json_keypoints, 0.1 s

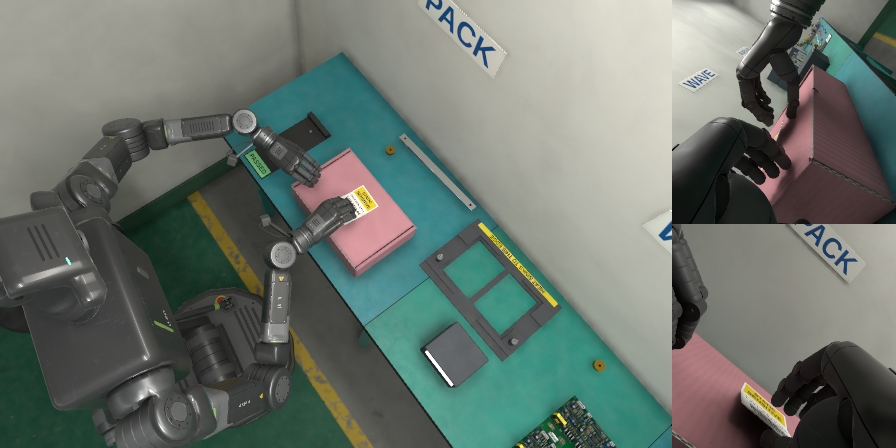R 536 79 110, 70 10 -71, 68 21 70, 21, tips 16 27 124, 21 63 126, 4 63 125, -12 63 121, -28 65 109. L 501 221 81, 46 -38 -80, -12 87 -48, 48, tips 15 -16 124, 21 -79 125, 4 -78 125, -12 -79 122, -27 -80 110. Base. Camera 288 -314 1244, 18 30 -94, 88 -47 1
{"right": {"points": [451.9, 66.1, 194.8, 521.9, 74.3, 95.4, 550.0, 82.9, 124.6], "thumb": [16.3, 26.6, 123.7], "index": [20.7, 63.2, 125.7], "middle": [4.4, 62.8, 125.2], "ring": [-12.5, 63.5, 121.3], "little": [-28.0, 65.1, 108.8]}, "left": {"points": [445.1, 266.8, 177.3, 496.9, 250.9, 65.0, 504.8, 192.0, 97.4], "thumb": [15.4, -15.7, 124.2], "index": [20.7, -78.7, 125.1], "middle": [4.2, -78.2, 125.1], "ring": [-12.1, -78.9, 121.6], "little": [-27.5, -80.5, 109.6]}, "base": [0.0, 0.0, 0.000]}

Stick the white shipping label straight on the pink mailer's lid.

{"right": {"points": [450.7, 65.7, 195.4, 519.3, 73.4, 94.7, 550.0, 82.8, 126.5], "thumb": [13.3, 23.2, 124.7], "index": [20.7, 63.1, 125.7], "middle": [4.4, 62.5, 124.4], "ring": [-12.4, 64.1, 121.7], "little": [-28.0, 65.5, 108.8]}, "left": {"points": [445.4, 266.7, 173.9, 497.7, 245.9, 64.6, 504.1, 199.8, 89.2], "thumb": [15.2, -15.5, 124.2], "index": [21.6, -70.0, 124.0], "middle": [3.9, -77.8, 125.3], "ring": [-12.1, -78.6, 121.4], "little": [-27.7, -80.1, 109.6]}, "base": [0.1, 0.1, 0.000]}
